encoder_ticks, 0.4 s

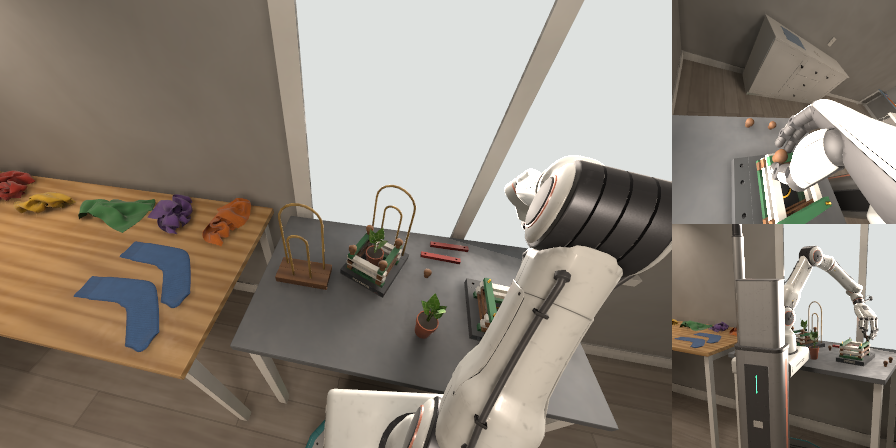R joints 30 29 96 -62 87 99, 464 -384 143, -1 1 -100, -75 -67 0, 29, tips 21 41 176, 33 92 178, 9 92 178, -14 57 94, -31 56 83. Torso joints 502. Base. Camera 23 159 792, 71 3 -70, 4 -100 0
2387,2373,3138,1344,3039,3178,29,21,41,176,33,92,178,9,92,178,-14,57,94,-31,56,83,502,0,0,2048

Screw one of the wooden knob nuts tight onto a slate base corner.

2419,2208,3381,1309,2595,3024,30,21,41,176,34,93,178,9,92,178,-14,58,93,-30,55,84,502,0,0,2048
